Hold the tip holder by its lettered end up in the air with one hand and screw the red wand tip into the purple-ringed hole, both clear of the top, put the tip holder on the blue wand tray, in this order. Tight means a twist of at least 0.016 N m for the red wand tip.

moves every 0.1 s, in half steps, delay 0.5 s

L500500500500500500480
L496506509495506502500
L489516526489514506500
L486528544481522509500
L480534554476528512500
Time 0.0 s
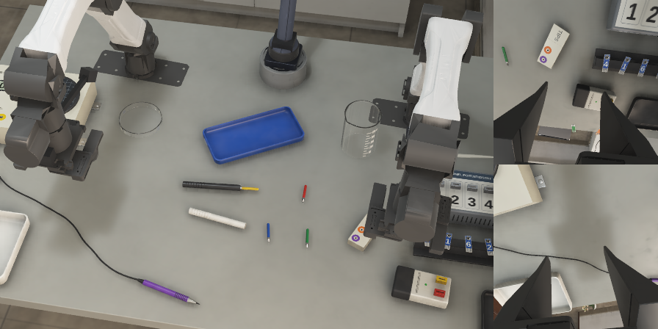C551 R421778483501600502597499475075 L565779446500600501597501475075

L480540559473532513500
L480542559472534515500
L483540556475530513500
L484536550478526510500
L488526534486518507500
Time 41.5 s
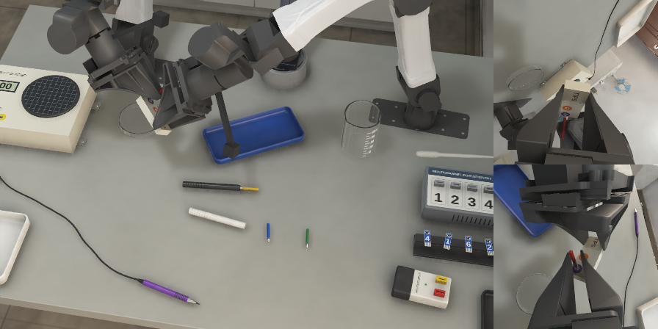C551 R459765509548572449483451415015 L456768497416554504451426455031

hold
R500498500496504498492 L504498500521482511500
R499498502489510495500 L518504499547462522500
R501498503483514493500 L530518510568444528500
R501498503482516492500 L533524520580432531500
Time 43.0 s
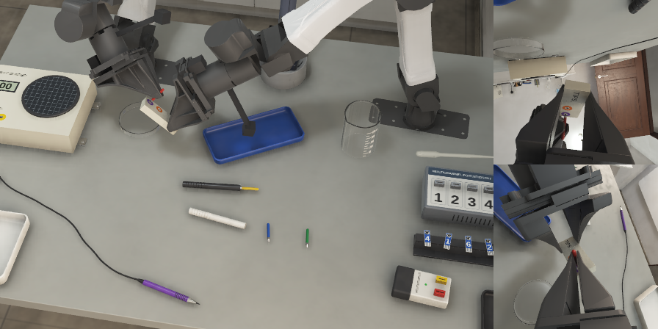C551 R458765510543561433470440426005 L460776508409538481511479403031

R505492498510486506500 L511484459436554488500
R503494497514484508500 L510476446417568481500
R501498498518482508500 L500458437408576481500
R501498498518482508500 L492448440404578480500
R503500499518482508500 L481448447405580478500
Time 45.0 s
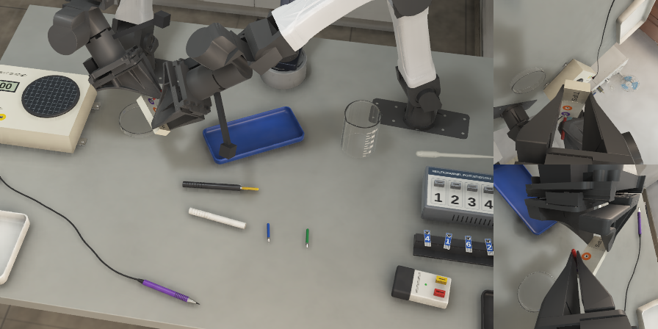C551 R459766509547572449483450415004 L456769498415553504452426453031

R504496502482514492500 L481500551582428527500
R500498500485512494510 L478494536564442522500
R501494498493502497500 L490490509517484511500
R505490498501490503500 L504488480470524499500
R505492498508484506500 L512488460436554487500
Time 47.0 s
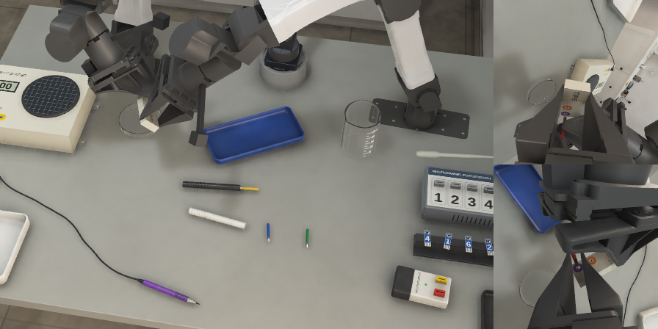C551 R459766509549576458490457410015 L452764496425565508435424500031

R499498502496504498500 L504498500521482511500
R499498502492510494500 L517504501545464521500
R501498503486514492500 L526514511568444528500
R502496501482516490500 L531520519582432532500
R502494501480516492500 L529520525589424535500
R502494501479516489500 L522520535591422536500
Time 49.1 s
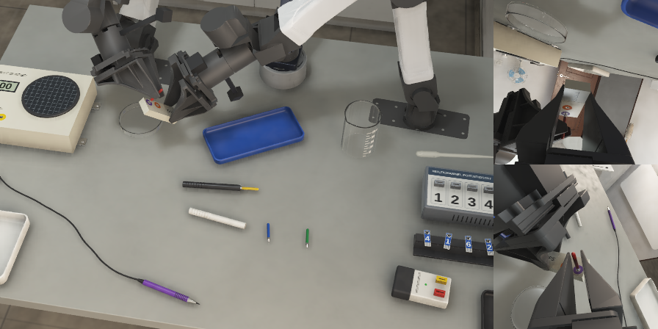C551 R459765510541556428464437431015 L459778513412537469536508407031

R503500499518482508500 L462456471409578475500
R502500501517484507500 L462462487419568477500
R502502501515486506492 L471470497436554482500
R501502503506496500500 L493482495480516496500
R499500502495506496500 L512496496527476513500
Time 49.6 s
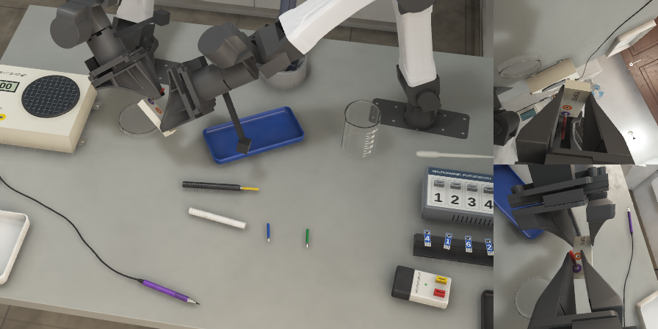C551 R459765509547568444478447418015 L458772499412547499467437430031

R500498504487512495500 L525514508564446524500
R501496503482514490500 L532522517581432529500
R501494503480516490500 L529522523588424532500
R501496503480518490500 L526524532592420534500
R501496503480518492500 L519518543592420534500
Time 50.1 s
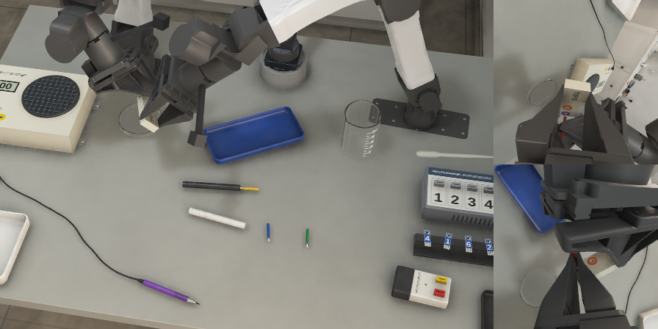C551 R459766509549576457489456411005 L452764496423564508436423496031

R504496502479516489500 L512514550595418533500
R504494502479516489500 L499510554594420530500
R504494502480514490500 L489506554592420529500
R499496502482514492500 L479498550582428527500
R498500499485512494511 L478494536562444522500
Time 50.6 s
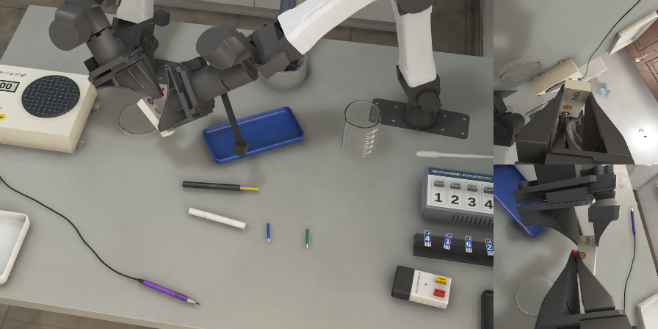C551 R458765510546567442477446419004 L459773501410544496476443422031

R503494499493502497500 L490490509519482512500
R505490498503492503500 L504486480472522499500
R505492498510486506500 L511486459436554487500
R503494499514482508500 L510480446417570481500
R503498499518482508500 L501462440408576481500
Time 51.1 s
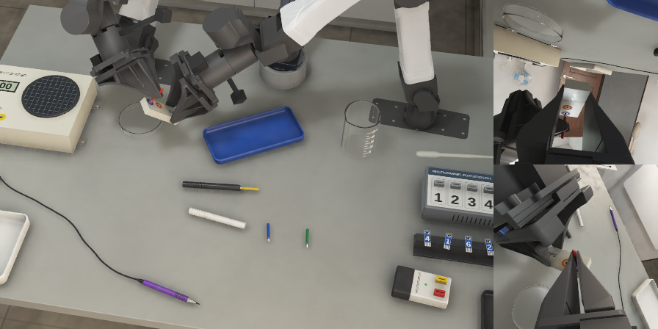C551 R458765510540555426463436433004 L459777514414538466542517411031

R503498499518482508500 L490448440406578482500
R503500499519482506500 L482448445405580478500
R502502501521482507500 L472452452406580476500
R502502501520482508500 L464452461406580476500
R502502501518482508500 L462454471407578474500
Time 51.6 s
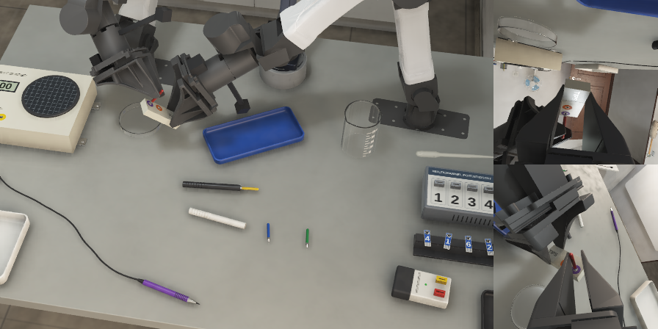C551 R459765510542558431467438428015 L460778510411537475524493403031

R502502501517484507500 L465460485417570476500
R502502501515486506500 L467468497430558480500
R502500501511490505500 L478482500458534487500
L487490499483514495500
hold
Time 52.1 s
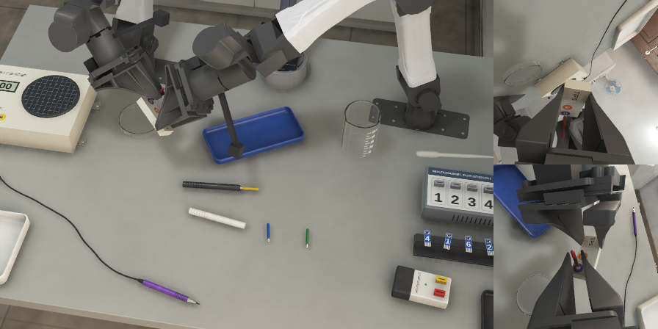C551 R459765509547571447482449416015 L457769497414550503456428446031

hold
R497500501494504498491 L506496502521482511500
R497500501489510495500 L517502501547462522500
R499500502485514494500 L530516512570444529500
R499500502483516493500 L533520520582432532500
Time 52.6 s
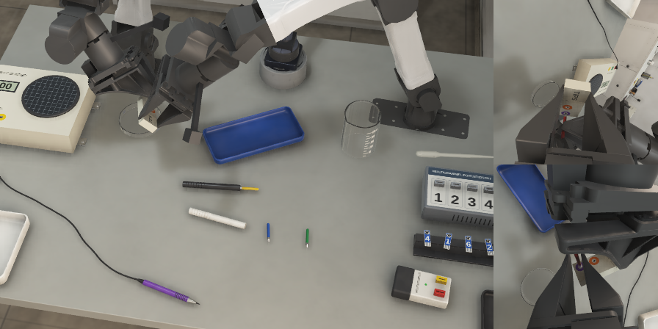C551 R460766509549577459491458410015 L452764496426566508434425505031

R500496500482518492500 L531520526588424532500
R497496501480518492500 L524520536592422534500
R499498502480518492500 L516516546594422535500
R499498502480518490500 L507512551595422533500
R500496500480518492500 L497508555595420531500
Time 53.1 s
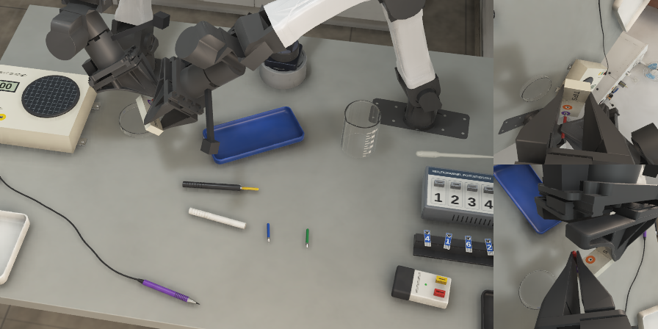C551 R459766509548574453486453413004 L454767497418557507444423470031

R500496500480516492500 L488502556592420529500
R500498500482514492500 L479496550581428529500
R498502499487512495511 L478492538562444523500
R498496499494502500500 L490486509517484511500
R501492498503494503500 L503484482472524499500
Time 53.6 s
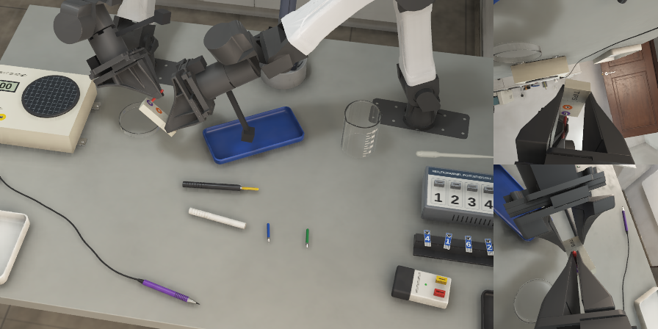C551 R459765510544562434470441425004 L460776506409538484504470405031

R503492497510486506500 L509484463437554489500
R502494496514484508500 L511476448418568483500
R501500498518482508500 L502460438408576481500
R501500498518482508500 L492450440404578480500
R503500499520482508500 L481454447404580475500
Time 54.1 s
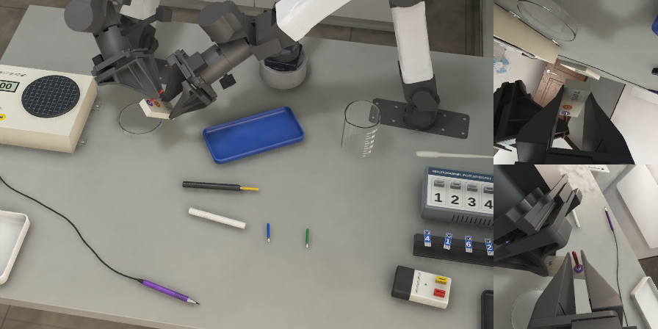C551 R458765510539552424461435435015 L458777515416538461551527418031

R503502499520482508500 L473454454407580474500
R502502501520482508500 L465454464409580475500
R502502501521482507500 L461456473409580475500
R502502501519484506500 L462460487417570476500
R502502501513486505491 L471468497434554481500
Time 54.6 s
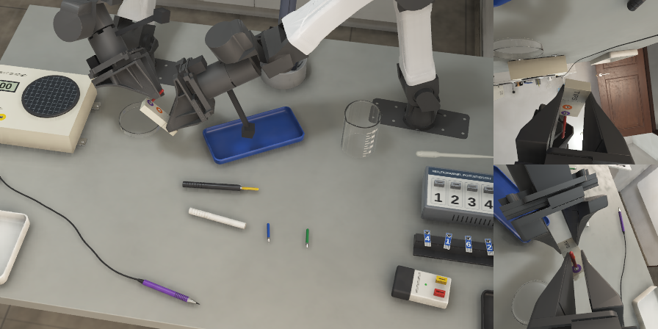C551 R459765509544562435472441424015 L460776505409538484503469405031

R501500503504496502500 L494484493479516498500
R500500504494506498500 L512498496527478513500
R498498504487512495500 L524516510564448524500
R501498503482516490500 L531524519581432529500
R502494501480518490500 L531524524588422532500
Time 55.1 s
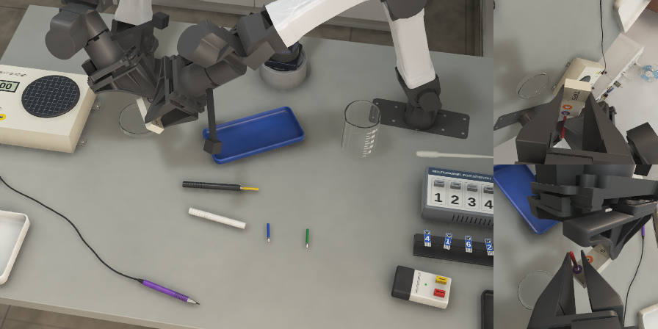C551 R459765509549575455487455412015 L453765497420560509440422481031

R502494501480518490500 L527522533593420532500
R502494501480516490500 L519520543595420533500
R502496501480516490500 L512516550593422532500
R504494502479516489500 L499512554594420530500
R504492502478516491500 L490508554592420529500
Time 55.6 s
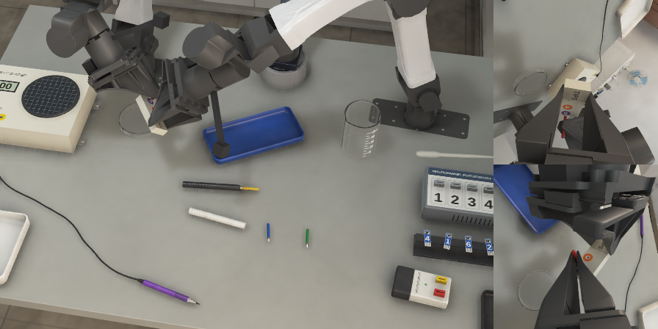C551 R459766509547572449483451415005 L456769498415552505452426452031

R500494500482514492500 L482502549582428527500
R498498499484512496510 L479498535562444522500
R501494498492502499500 L491492507520482510500
R503492499502492501500 L504488480473522497500
R503492497511486505500 L510488461436554487500
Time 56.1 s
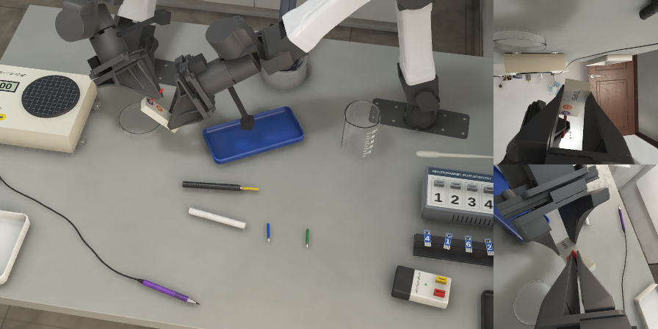C551 R458765510542560432468440427005 L460776509410537478519487403031

R503492497514484508500 L510478446416570483500
R502496496516484509500 L501460440408576481500
R501498498518482508500 L492448440404578480500
R503502499521482507500 L483452447406578476500
R503502499521482507500 L473454454406580476500
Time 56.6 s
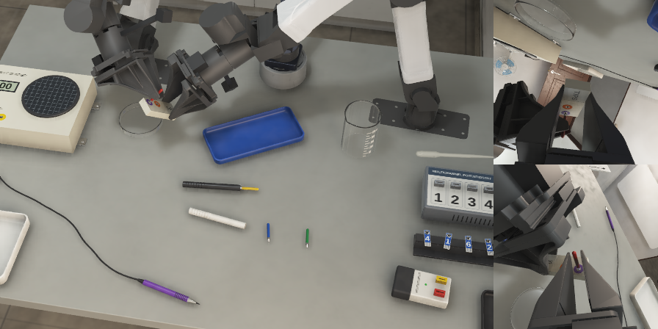C551 R458765510540554426462436433015 L458777514414537464545521413031

R502502501520482508500 L463454463406580476500
R502500501518482508500 L461456473409578475500
R502502501517482507500 L465460485419570477500
R502502501515486506500 L469468496430558480500
R501500503509490504500 L478480500458534487500
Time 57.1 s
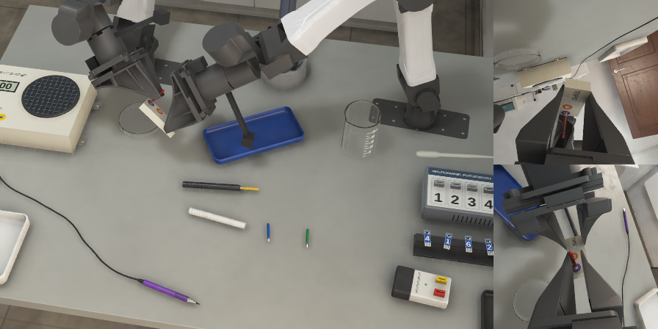C551 R459765509545565438474443422015 L460775503409541491488454412031

L488488497483514495500
L493494501496504500500
hold
R500500500500500500492 L493494501503498503500
R498498499496504498500 L504498500521482511500
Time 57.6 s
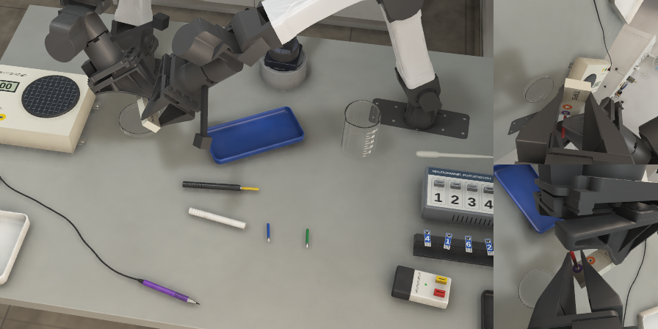C551 R459766509549575456489455411015 L453765497422561509438422489031

R500498500491510496500 L516504502545464521500
R501498503486514492500 L525514513568446530500
R501496503482516490500 L528520520582432532500
R502494501480516490500 L528520527590424533500
R502494501478518491500 L524520536592422534500
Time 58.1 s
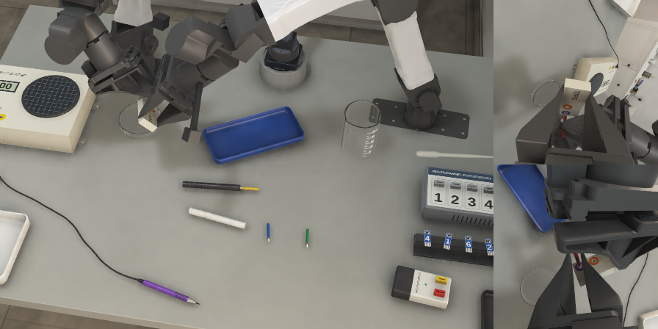C551 R459766509549577459491457410006 L452763496426566509434425504031

R502494501479518489500 L516516546594422535500
R502494501479516489500 L509510551594420535500
R504494502480516490500 L497508555593420532500
R503494503480516492500 L487504557591422531500
R499496502482514492500 L480498552581430529500
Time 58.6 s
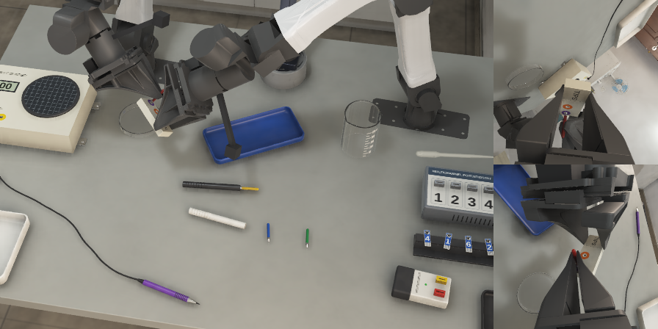C551 R459765509547570446480448417005 L458771499412548501463433435031

R498498499485510494510 L478494538564444524500
R501494498493502497500 L489488511520482510500
R505490498502492501500 L503486482472524499500
R505490498508486506500 L509484463437554489500
R502492496514484508500 L509478447418568483500
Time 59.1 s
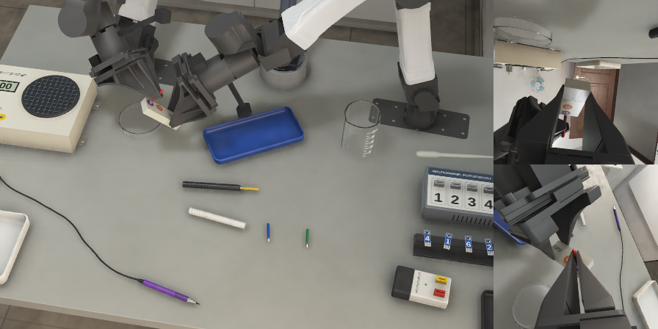C551 R458765510541557429465438430005 L460777512412536471532502405031

R503494497516482509500 L500460442409576480500
R503498497518482508500 L491452442405578478500
R503502499519482506500 L483454447406580476500
R503502499521482507500 L473458454406580476500
R503500499520482508500 L466456462406578476500
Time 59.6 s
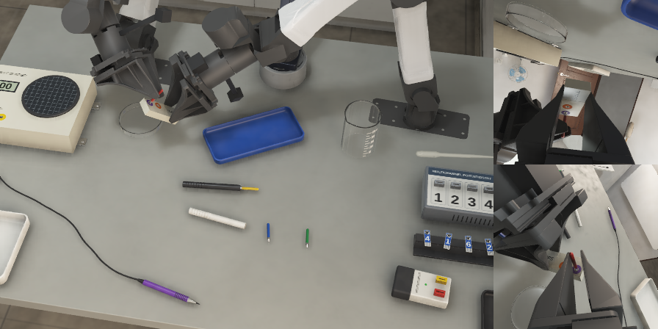C551 R458765510541556428464437431015 L459778513412536469536508407031

R503500499518482508500 L464458472409578475500
R502502501517484507500 L465460485419570475500
R501502503515486506492 L471468497436554482500
R499500502504496502500 L493482497479514498500
R499500502495506496500 L512498496527476513500
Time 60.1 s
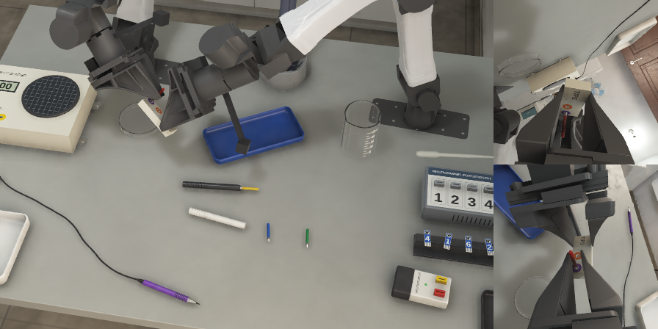C551 R459765509547568444479447418015 L458771500411545500468436430031

R501500503488512493500 L526516506564446524500
R501496503482516490500 L529524519581432529500
R501494503480516492500 L529522523588424532500
R502492501478516491500 L526520532593422532500
R504494502480516490500 L519518543595420533500
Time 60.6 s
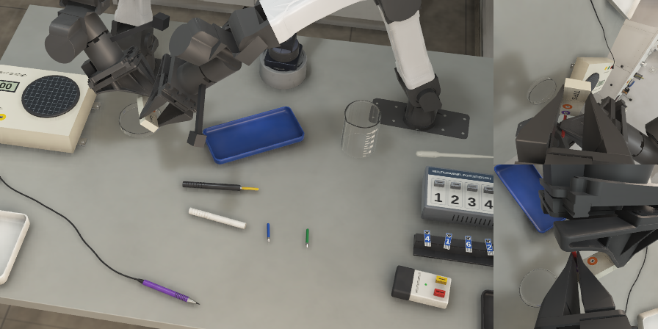C551 R459765509549576457489456411005 L452764496423563509436423496031

R501496503480516490500 L510514550595420533500
R503494503479516489500 L499510556593420532500
R503494503479516489500 L488506556592420529500
R500496500482514492500 L480500548580430527500
R498498499485512494510 L478494536562444522500
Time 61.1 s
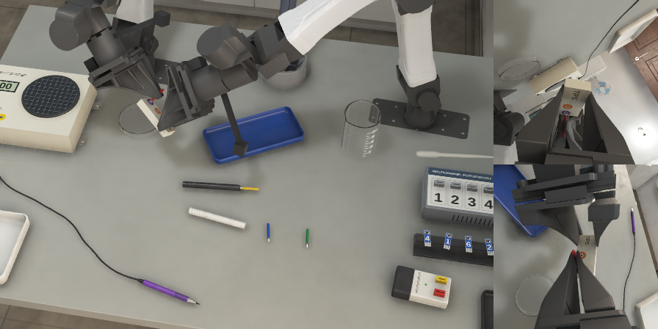C551 R459765509546567442477446419005 L459772501410543496476443421031

R503494499494502498500 L490490509518484510500
R504492500502492501500 L504488480472524499500
R503492497508486506500 L510486461436554488500
R503494497514482508500 L511480446417568481500
R502496496518482508500 L500460442408576481500
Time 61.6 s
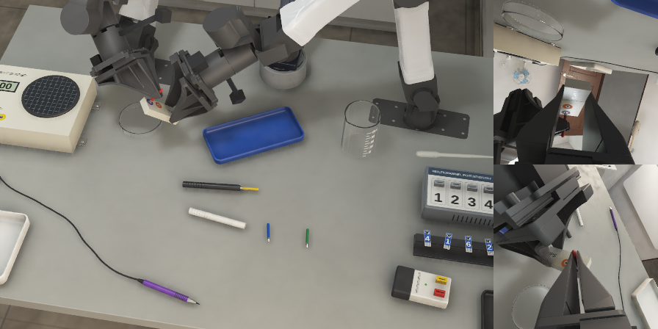C551 R458765510540555426462436433005 L459777514414536465543517411031

R503498499518482508500 L493452443407578479500
R503500499518482508500 L482454449406580476500
R503502499520482508500 L473456454407580474500
R503502499521482507500 L465454464406580476500
R502502501521482507500 L462456471409576475500
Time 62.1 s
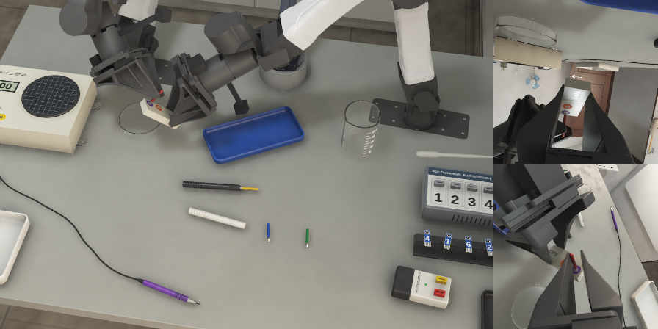C551 R459765510542558431467438428015 L460777509410536475524492403031

R502502501517484507500 L465462485419568477500
R502500501515486506500 L468468498432558481500
R501500503509490504500 L478480500458536487500
hold
L493494501496504500500
